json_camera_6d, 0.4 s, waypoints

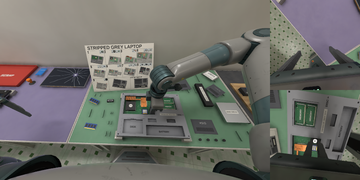R 95 115 555, 0 62 79, -4 79 -62, 18. L -544 160 426, 0 62 78, 52 -67 53, 128. Base. Camera 559, 0 -62 -78
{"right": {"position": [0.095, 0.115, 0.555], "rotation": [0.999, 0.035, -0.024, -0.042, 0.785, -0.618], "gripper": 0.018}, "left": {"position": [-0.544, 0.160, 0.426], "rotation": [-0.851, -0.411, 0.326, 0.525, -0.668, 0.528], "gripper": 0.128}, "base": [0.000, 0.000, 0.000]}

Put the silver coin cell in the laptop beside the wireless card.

{"right": {"position": [0.095, 0.117, 0.557], "rotation": [0.999, 0.035, -0.024, -0.042, 0.786, -0.617], "gripper": 0.009}, "left": {"position": [-0.544, 0.160, 0.426], "rotation": [-0.851, -0.411, 0.326, 0.525, -0.668, 0.528], "gripper": 0.128}, "base": [0.000, 0.000, 0.000]}
